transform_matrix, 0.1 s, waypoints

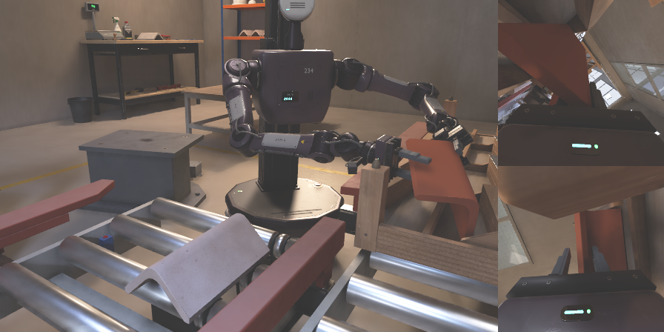R 752 117 618, 84 55 -7, -15 10 -98, 40. L 688 241 628, 83 -56 -8, 45 57 69, 31. Camera 1549 -482 919, -93 19 -31, 20 98 0
right matrix: 0.528 -0.153 0.835 0.752 -0.832 0.104 0.545 0.117 -0.170 -0.983 -0.073 0.618; gripper: 0.040
left matrix: 0.341 0.446 0.827 0.688 0.605 0.569 -0.557 0.241 -0.719 0.691 -0.076 0.628; gripper: 0.031

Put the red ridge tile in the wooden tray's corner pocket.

right matrix: 0.533 -0.152 0.832 0.744 -0.826 0.119 0.551 0.112 -0.183 -0.981 -0.062 0.616; gripper: 0.058
left matrix: 0.356 0.431 0.829 0.688 0.589 0.585 -0.557 0.240 -0.725 0.687 -0.045 0.634; gripper: 0.000
